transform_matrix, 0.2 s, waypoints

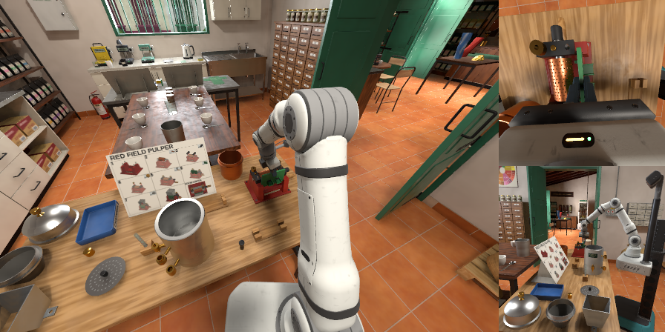R 596 51 156, 12 -27 -96, -92 -39 0, 8. Base. Camera 8 152 719, 75 2 -66, 2 -100 0
matrix: 0.376 -0.919 0.120 0.596 -0.879 -0.395 -0.268 0.051 0.294 -0.005 -0.956 0.156; gripper: 0.008
base: 0.000 0.000 0.000

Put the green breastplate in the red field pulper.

matrix: 0.377 -0.919 0.119 0.595 -0.879 -0.395 -0.266 0.051 0.291 -0.005 -0.957 0.138; gripper: 0.000
base: 0.000 0.000 -0.001
